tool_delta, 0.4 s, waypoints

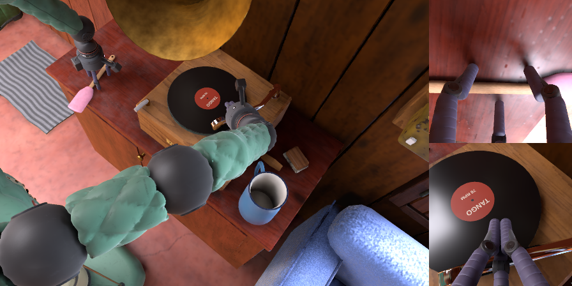R 118 866 546, -19 64 74, 75 -39 53, 2. L -332 1058 760, 0 100 0, 11 0 -99, 66. Camera 1071, 7 90 44, 100 -8 0

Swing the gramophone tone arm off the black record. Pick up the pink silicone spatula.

R469500472500500500498 L500500501500500500443
